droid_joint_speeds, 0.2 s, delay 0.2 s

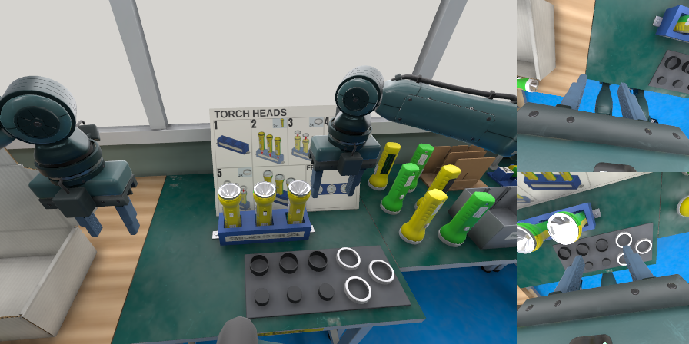R joints 89 44 -85 103 90 -95 58, 461 -184 200, 1 0 -100, 1 -100 0, 64. L joints 96 57 -89 122 96 -94 64, 379 216 221, 0 0 -100, -1 -100 0, 52. Torso joints 412. Base. Head -4 40. Camera 114 -6 549, 76 -5 -64, -7 -100 0

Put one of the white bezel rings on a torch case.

[-0.40, 0.28, -0.16, 0.22, -0.38, 0.37, -0.05, 0.42, 0.00, 0.01, 0.00, 0.01, 0.00, 0.00, 0.00, 0.53, 0.000, 0.000, 0.000, 0.00, 0.00, 0.00]
